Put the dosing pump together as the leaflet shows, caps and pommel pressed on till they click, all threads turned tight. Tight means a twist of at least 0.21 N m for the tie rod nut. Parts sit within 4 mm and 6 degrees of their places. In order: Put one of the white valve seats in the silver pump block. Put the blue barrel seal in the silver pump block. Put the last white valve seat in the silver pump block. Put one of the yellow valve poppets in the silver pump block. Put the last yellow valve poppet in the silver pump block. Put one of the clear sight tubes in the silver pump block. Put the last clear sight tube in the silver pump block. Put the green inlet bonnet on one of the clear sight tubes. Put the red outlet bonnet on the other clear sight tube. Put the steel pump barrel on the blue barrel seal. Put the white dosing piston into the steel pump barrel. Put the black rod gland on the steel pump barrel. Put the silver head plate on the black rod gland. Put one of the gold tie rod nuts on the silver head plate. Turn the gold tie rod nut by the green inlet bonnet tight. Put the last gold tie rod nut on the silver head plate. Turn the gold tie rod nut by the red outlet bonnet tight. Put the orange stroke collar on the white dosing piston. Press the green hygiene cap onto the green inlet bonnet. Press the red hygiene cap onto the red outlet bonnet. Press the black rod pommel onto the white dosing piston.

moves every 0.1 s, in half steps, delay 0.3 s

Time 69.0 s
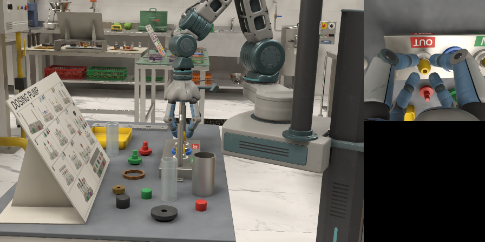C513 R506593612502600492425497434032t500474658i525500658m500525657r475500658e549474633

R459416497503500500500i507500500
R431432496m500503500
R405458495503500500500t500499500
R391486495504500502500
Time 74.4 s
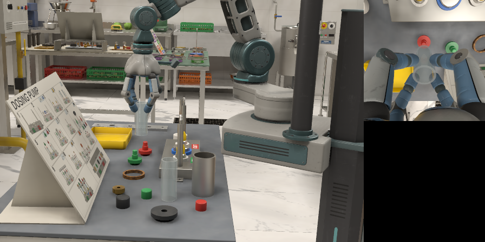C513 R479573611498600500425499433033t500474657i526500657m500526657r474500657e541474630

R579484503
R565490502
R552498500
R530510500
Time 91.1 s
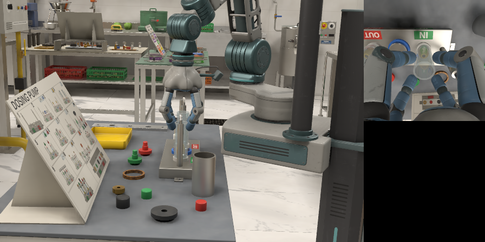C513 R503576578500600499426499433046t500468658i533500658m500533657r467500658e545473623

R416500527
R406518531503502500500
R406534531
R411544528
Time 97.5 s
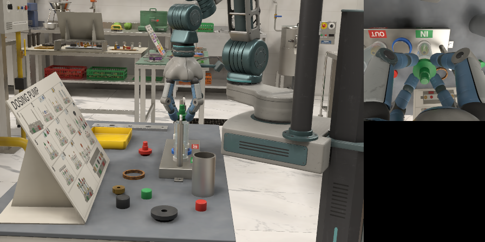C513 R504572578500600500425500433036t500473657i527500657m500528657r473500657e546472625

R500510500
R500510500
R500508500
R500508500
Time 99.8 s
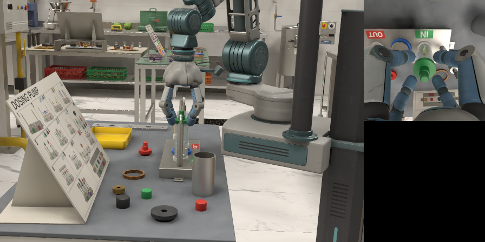C513 R504573578500600500425500433050t500465657i534500657m500534657r465500657e546472625

R460464548500510500500
R448508565501514499500
R440542573501518499500
R438554574501518501500
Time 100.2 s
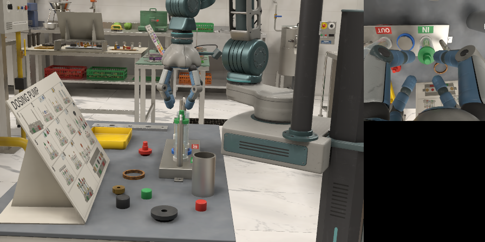C513 R501561582499600499424499436051t500465657i535500657m500535657r465500657e550471630

R441556574501516501500
R442556573501516501500
R448562565501514501500e455522501
R459572550501512501500e453528500
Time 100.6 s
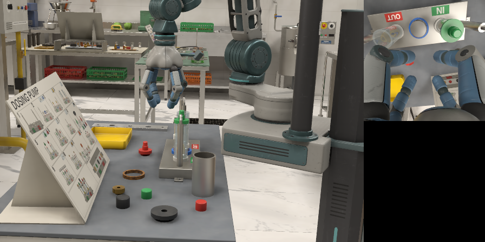C513 R488569597500600500416500445051t500465657i535500657m500535657r465500657e544473628

R473574533500508503500
R485568516500504503500
R496556507
R500540500
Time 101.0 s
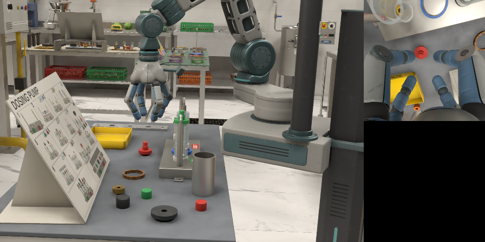C513 R478583609501600500411501454051t500465657i535500657m500535657r465500657e533478628

R501524499
hold
R500502500
hold
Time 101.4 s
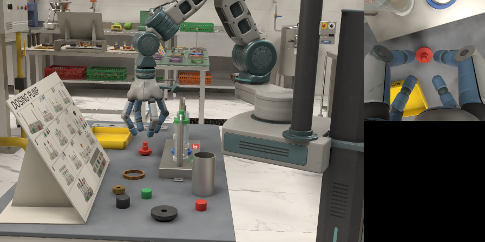C513 R477594611500600500411500454051t500465657i535500657m500535657r465500657e528481627

hold
R500510500
R500520500
R500534500
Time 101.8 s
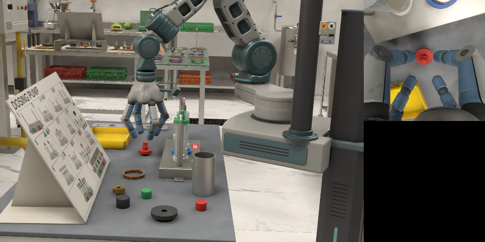C513 R477594611500600500411500454051t500465657i535500657m500535657r465500657e528481627

R500542500
R501544501
R500540500
R500530500500502500500
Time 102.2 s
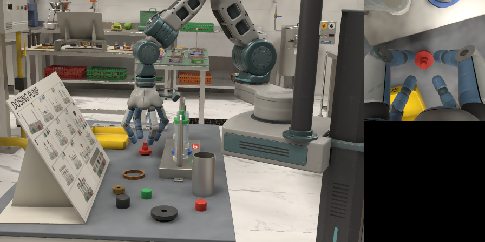C513 R477601611500600500411500454051t500465657i535500657m500535657r465500657e524483625

R500520500
R500510500
hold
hold
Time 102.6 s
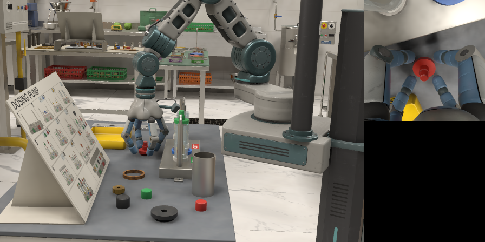C513 R477608611500600500411500455051t500465657i535500657m500535657r465500657e521486624

Rt500504500i496500500m500495500r505500500
hold
Rt500504500i496500500
Rt500504500i496500500m500495500r505500500
Rt500504500i496500500m500495500r504500500
Rt500504500i496500500r505500500
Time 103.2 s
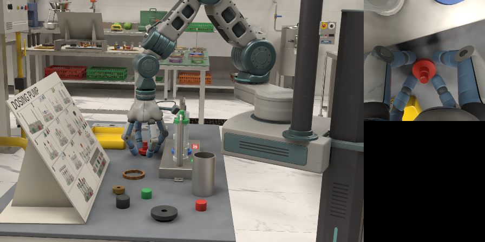C513 R477608611500600500411500455044t500468657i532500657m500531657r469500657e520487624

Rt500501500i499500500m500499500r501500500
Rt500504498i493500497m500493497r507500497
Rt500508496i488500494m500487494r513500494
Rt500510496i485500493m500484493r516500493
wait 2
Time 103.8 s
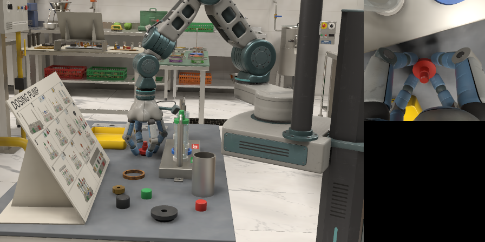C513 R477608611500600500411500455038t500471657i529500657m500528658r472500657e520487624

R500488500i486500495
R500474500
R500456500
R500442500
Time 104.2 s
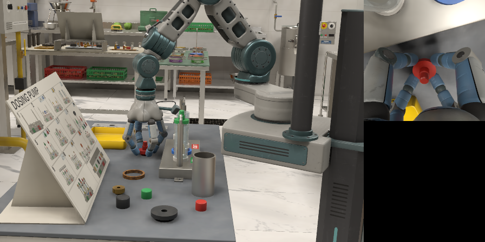C513 R477608611500600500411500455036t500472657i528500657m500527657r473500657e520486624

R503426500
R506414500500498500500
R516406499500496500500
R531404501500492500500
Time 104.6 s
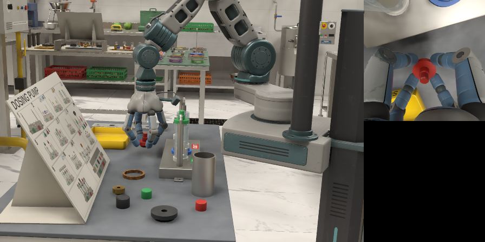C513 R477600611500600500411500455036t500472657i528500657m500527657r473500657e525482626

R557416502500484497500
R578436501500478497500
R586458501501478499500
R586474501501478499500
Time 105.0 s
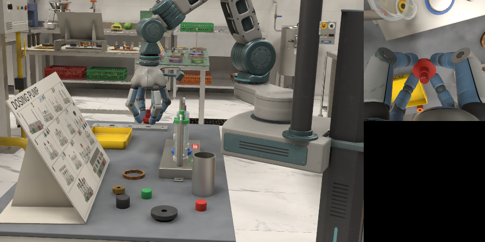C513 R482578611499600500413499451036t500472657i528500657m500527657r473500657e543474631

R573486502500480497500
R558496501499484499500
R535510500
R514518500500496497500
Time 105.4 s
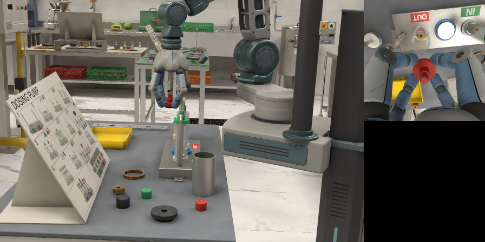C513 R499569611499600500422499438036t500472657i528500657m500527657r473500657e561471636

R503514500
hold
hold
hold
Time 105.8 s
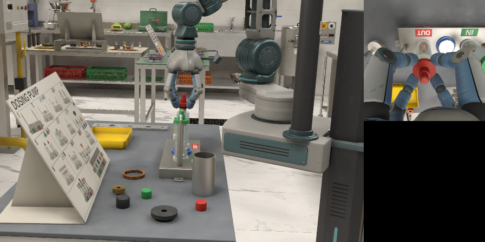C513 R506571611500600500425500433036t500472657i528500657m500527657r473500657e563471637

R499500501
R499502501
R500504503
R499508501
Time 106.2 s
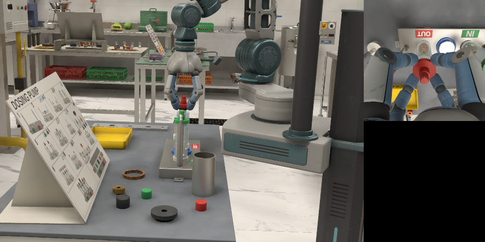C513 R506572611500600500426500433036t500472657i528500657m500527657r473500657e563471637

R500510500
R500510500
R500510500
R500510500
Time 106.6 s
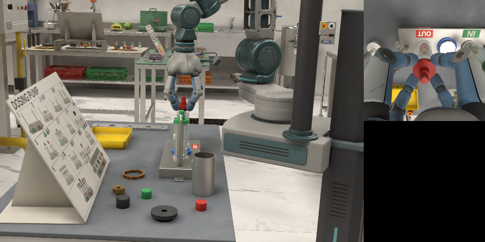C513 R505573612500600500425500433036t500472657i528500657m500527657r473500657e562471637

R500508500
R500506500
R500504500
hold
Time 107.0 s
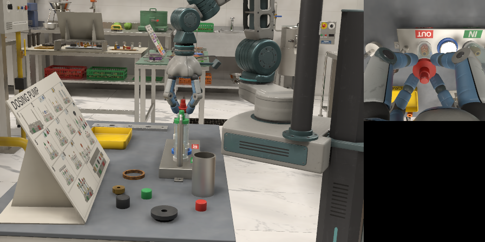C513 R505575612500600500425500433036t500472657i528500657m500527657r473500657e561471636

hold
Rt500504498i493500497m500493497r507500497
Rt500500499i500500499m500499500r501500500
Rt500498500i502500500m500502500r498500500
Rt500496500i504500500m500504500r496500500
Rm500504500r496500500
hold
Ri502500500m500503500r497500500
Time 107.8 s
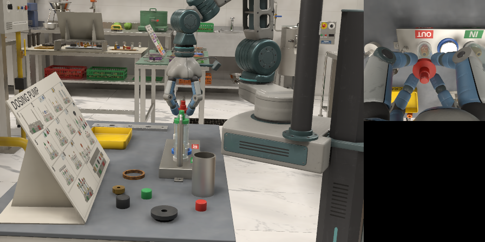C513 R505576612500600500425500433042t500469657i531500657m500530657r470500657e561471636

Rt500499500
R500494500t500499501
R500482500t500499501i501500500
R501464499
R502450493
R505448473t500491500i509500500m500509500r491500500
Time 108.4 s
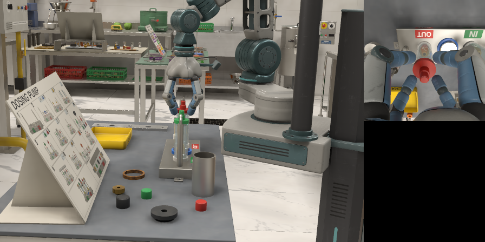C513 R505574612500600500425500433048t500466657i533500657m500534657r466500657e562471637

R509454442
R513470417m500508500e483498491
R515486401500500500500
R519496395t500499500
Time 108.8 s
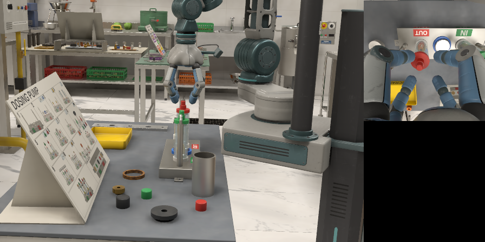C513 R507564606500600500425500433060t500460658i539500657m500539657r461500657e565471639

R516500392
R516500392
R516500392
R516500392
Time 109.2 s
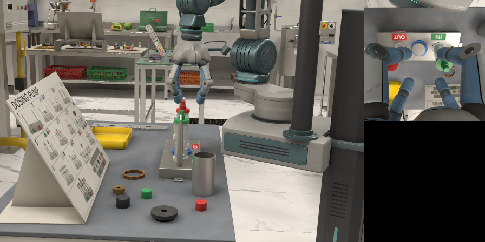C513 R510562587499600501425500433067t500457658i542500657m500543657r457500657e559471635

R516500392
R518500393
R518500393
R516510400
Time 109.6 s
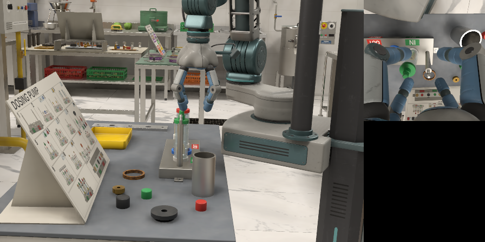C513 R514562560500600501425500434067t500457658i542500657m500543657r457500657e546472620

R513530414
R509548439
R504558469
R502552490
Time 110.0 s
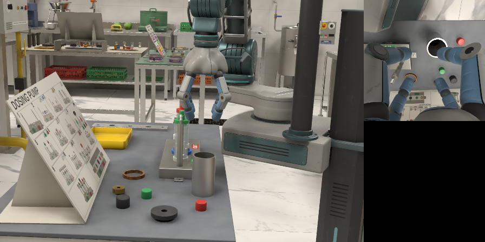C513 R517564539500600501425500433067t500457658i543500657m500543657r457500657e538475604

R500540500
R500524503
R500510503
hold
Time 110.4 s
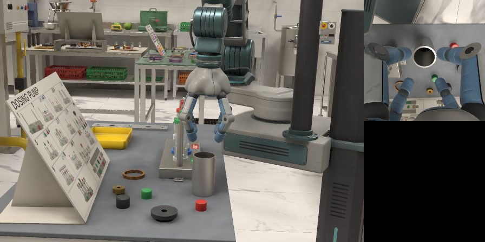C513 R518575535500600500425500433067t500457658i543500657m500543657r457500657e536478597

hold
R499510501
R497520500
R499532499
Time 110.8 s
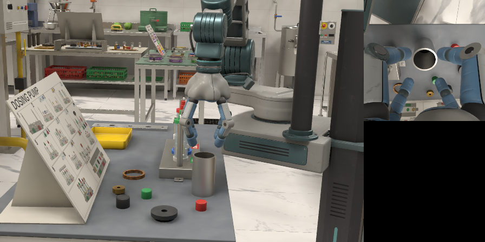C513 R518576535500600500425500433067t500457658i543500657m500543657r457500657e536478597

R499540499
R500544500
R499540501
R500530500
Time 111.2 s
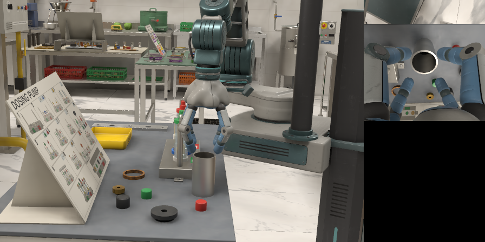C513 R518583535500600500425500433067t500457658i543500657m500543657r457500657e535480594

R500520500
hold
R500504500
hold
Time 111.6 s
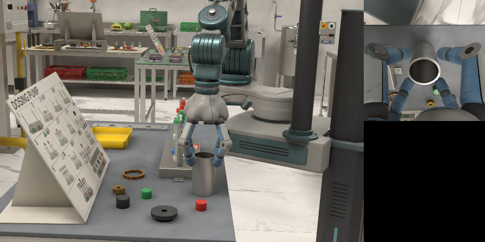C513 R517590535500600500425500433067t500457658i543500657m500543657r457500657e534482591

Rt500505500i496500500m500495500r505500500
hold
Rt500505500i496500500m500495500
Rt500505500i496500500m500495500r505500500
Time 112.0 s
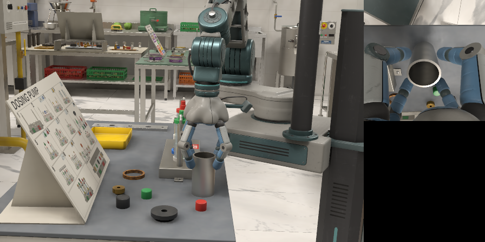C513 R517590535500600500425500433065t500458658i542500657m500542657r458500657e534482591

Rt500505500i496500500m500495500r505500500
Rt500501500i496500500m500495500
Ri496500500m500501500r499500500
Rt500506498i495500499m500494498r506500498
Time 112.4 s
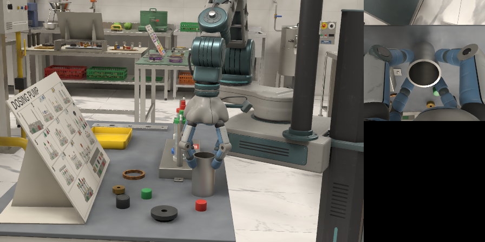C513 R517590535500600500425500433054t500464658i537500657m500536658r463500658e534482591

Rt500514495i484500494m500482493r518500493
Rt500521492i474500489m500471488r530500488
Rt500522491i471500487m500469486r531500486
R500498500
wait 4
R500496500
hold
hold
R500484500
R499470501
R497452506
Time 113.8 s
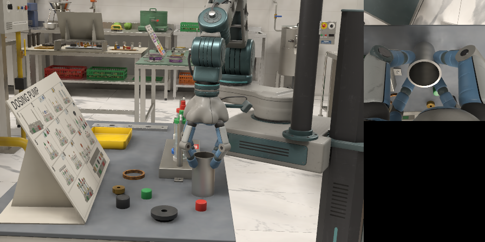C513 R517590535500600500425500433050t500466657i534500657m500534657r465500657e534482591

R494436514
R485422525
R476414536
R470408544
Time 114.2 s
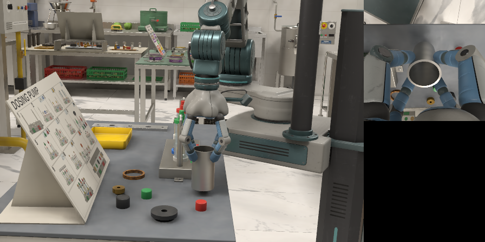C513 R517583536500600500426500433050t500466657i534500657m500534657r465500657e536479596

R470404547
R470404550
R470404550
R470406553
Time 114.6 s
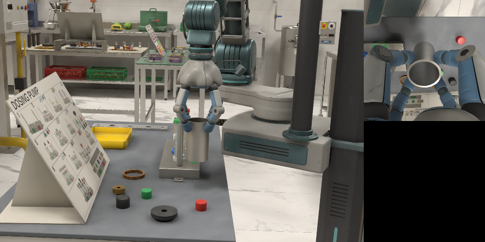C513 R512565544500600499426499433050t500466657i534500657m500534657r465500657e538474608

R472412561
R478430578
R485452596
R496480605
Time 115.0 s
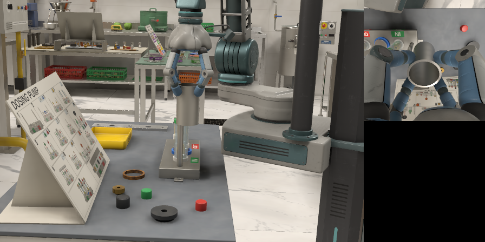C513 R505545555500600499426499433050t500466657i534500657m500534657r465500657e542472619

R504506606
R507534601
R508554591
R508576570
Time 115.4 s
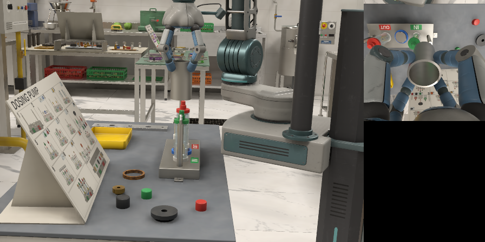C513 R503537575500600499426499433050t500466657i534500657m500534657r465500657e552471632

R504590548500500500500
R501594524
R501590507
R501578501
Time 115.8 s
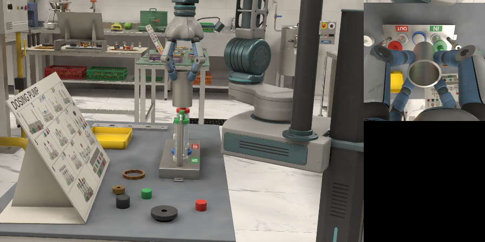C513 R505551592500600499426499433050t500466657i534500657m500534657r465500657e560471637

R501562499
R501542499
R501526499
R500512500
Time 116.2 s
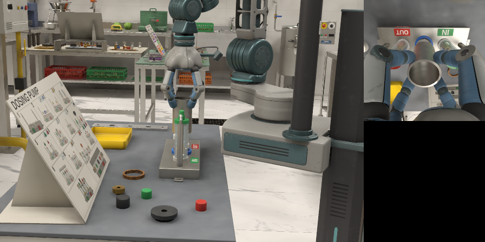C513 R505570595500600499426500433050t500466657i534500657m500534657r465500657e555471633

hold
Rt500520492i471500486m499470486
hold
hold
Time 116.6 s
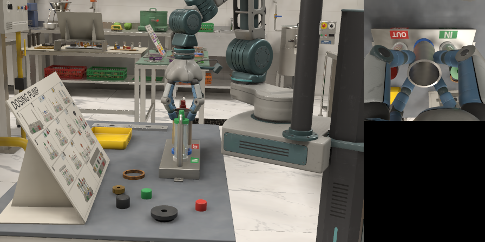C513 R505576594500600499426499433050t500466657i534500657m500534657r465500657e553471632

R500500500
R500502500
R500504500m499470486
R500506500m499470486
R501506501m499470486
R503506500m499470486
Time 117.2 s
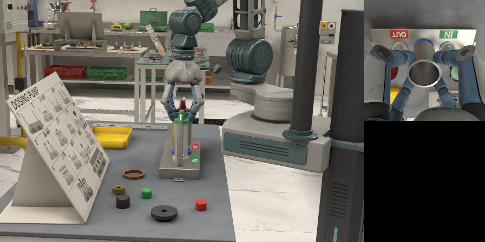C513 R505576594500600499426499433050t500466657i534500657m500534657r465500657e552471631

R501506499m499470486
R500506500m498470486
R500506500m498470486
R500506500m498470486
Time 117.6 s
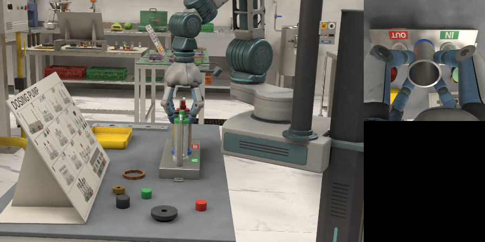C513 R505578595500600499426499433050t500466657i534500657m500534657r465500657e551471631

R500504500m498470486
R500502500m498470486
Rm498470486
Rm498470486
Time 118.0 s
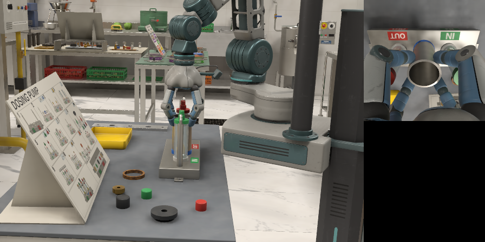C513 R505580594500600499426499433050t500466657i534500657m500534657r465500657e550471630

Rm498470486
Rm498470486
Rm498470485
Rm498470486
Rm498470486
R500500500m498470486
Rt500520493m498470486
Rm498470486
Rm498470486
Rm498470486r530499486
R500498500i471499486m498470486r530499486
Ri471499486m498470486r530499486
Ri471499486m498470486r530499486
Ri471499486m498470486r530499486
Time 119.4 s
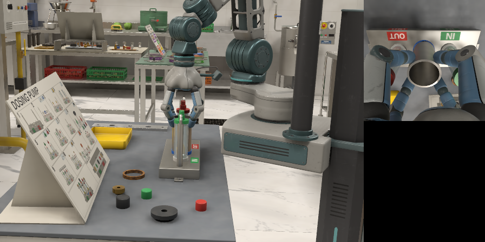C513 R505580594500600499426499433053t500464657i536500657m500536657r464500657e550471630

Ri471499486m498470486r530499486
Ri471499486m498470486r530499486
Ri471499486m498470486r530499486
Ri471499486m498470486r530499486
R500500500t500514495i479499491m498478491r522499491
Rt500504499i494500498m499493498r507500498
Rt500499500i501500500m500501500r499500500
Rt500497500i503500500m500503500r497500500
Rt500495500i505500500m500505500r495500500
Rt500494500i506500500m500506500r494500500
hold
Rt500498500r498500500
R500498500m500501500
R500488500
R500474500
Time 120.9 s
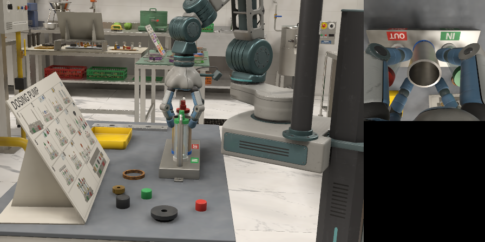C513 R505581594500600499426499433065t500458658i542500657m500542657r458500657e550471630

R500456500
R500444506t500507500i494500500m500493500r507500500
R501432521t500512500i489500500m500488500r512500500
R500430544t500512500i489500500m500488500r512500500
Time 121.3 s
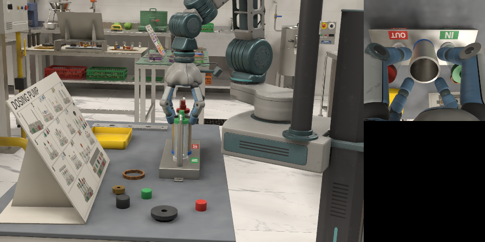C513 R505575594499600499426499433066t500458658i542500657m500542657r458500657e553471632

R499450572t500511500i489500500m500488500r512500500
R500476593501500499500t500505500i496500500m500495500r505500500
R502494605t500504500i496500500m500495500r505500500
R502504608i499500500m500498500r501500500
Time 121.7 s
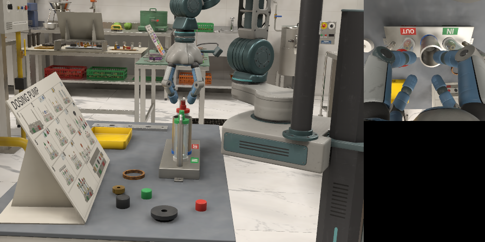C513 R505563601499600499426499433043t500469658i533500657m500531657r469500657e560471637

R499508608t500505498i494500498m500493497r507500497
R498508606503500500500t500501500i497500500m500499500r501500500
R500508599
R501508592t500498501
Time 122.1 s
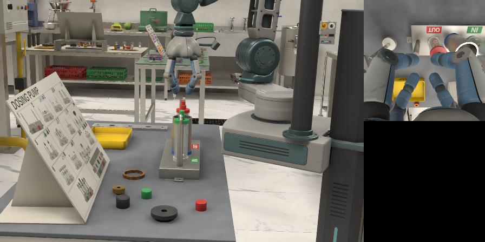C513 R505562626500600499426499433031t500475657i528500657m500525657r474500657e571471639

R500506576i500500501
R499504561
R498504545
R499502531
